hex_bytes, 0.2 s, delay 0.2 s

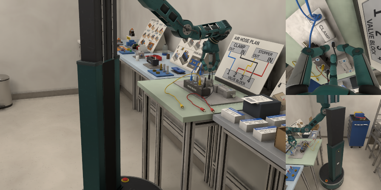R 383 424 1800, 2 100 -1, 78 -2 -63, 25, tips 0 -20 153, 18 10 152, -18 11 153. Base. Camera 535, 0 31 95, 100 -1 0

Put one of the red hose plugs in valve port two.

85699E70156DA1E723D61800800800800800800800800800800800800
